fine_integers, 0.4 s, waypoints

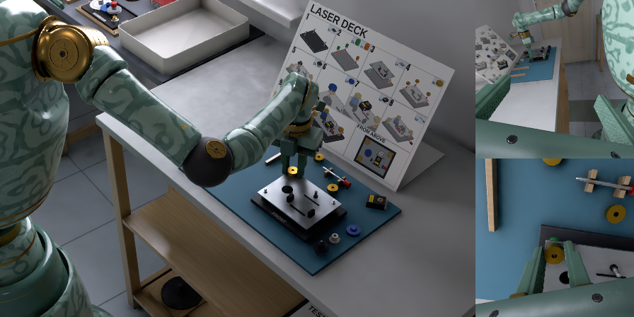R 288 -613 56, 0 0 -100, -13 -99 0, 25. L 392 42 256, -40 -89 -22, -80 45 -39, 110. Base. Camera -965 -903 1195, 72 24 -65, 32 -95 0
28752,-61333,5608,31326,-2053,-46,2499,39163,4239,25622,7010,-18022,10936,11000,0,0,0

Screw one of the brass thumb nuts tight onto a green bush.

28788,-61310,5561,27064,-15948,-54,44,39153,4227,25609,7007,-18024,10938,11000,-4,5,-3
